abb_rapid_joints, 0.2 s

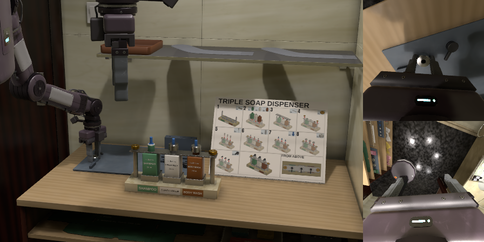R joints 0 135 -5 104 -71 42 109, 390 -469 538, 0 0 -100, 0 -100 0, 110. L joints 9 19 54 50 -13 -69 -85, 320 605 22, 1 0 -100, 66 75 0, 32. Torso joints 927. Base. Camera 359 -1327 721, 15 95 -28, 99 -16 1
T_ROB_R: MoveAbsJ [0.0,134.8,-5.3,104.1,-71.5,41.9,109.0], vmax, fine, tool0;
T_ROB_R: g_MoveTo 110.0;
T_ROB_L: MoveAbsJ [8.7,18.8,53.6,49.7,-12.8,-69.3,-85.1], vmax, fine, tool0;
T_ROB_L: g_MoveTo 31.9;
Set_torso [927.4];
Set_base [0.0,0.0,0.0];

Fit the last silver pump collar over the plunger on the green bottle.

T_ROB_L: MoveAbsJ [8.1,17.3,53.7,54.1,-13.2,-72.1,-84.1], vmax, fine, tool0;
T_ROB_L: g_MoveTo 27.5;
Set_base [-0.1,0.0,0.0];
